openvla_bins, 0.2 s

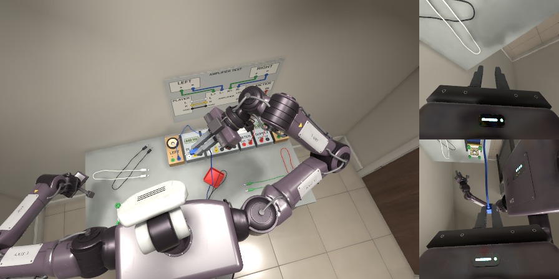R -34 27 686, -72 61 33, 45 78 -43, 11. L -615 213 1129, -27 17 95, -54 78 -30, 27. Base. Camera 2067, 0 -45 -89

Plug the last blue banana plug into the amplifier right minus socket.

128 128 128 128 128 128 0 128 128 128 128 128 128 62 128 128 128
